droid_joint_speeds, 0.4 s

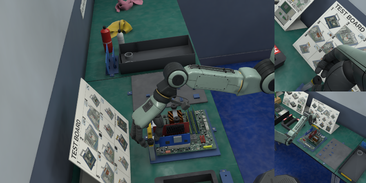R joints -17 25 85 7 -74 -12, 692 231 110, 0 -1 -100, 88 48 0, 29, tips 19 32 149, 31 80 150, 8 80 150, -14 48 80. Torso joints 709. Base. Camera 490 1069 991, 20 -77 -61, -98 -16 -12

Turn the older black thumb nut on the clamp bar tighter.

[0.00, 0.00, 0.00, 0.00, 0.00, 0.00, 0.84, 0.000, 0.017, 0.001, 0.000, -0.016, 0.001, 0.002, -0.009, 0.000, 0.000, 0.000, 0.000, 0.000, 0.000, 0.000, 0.000]
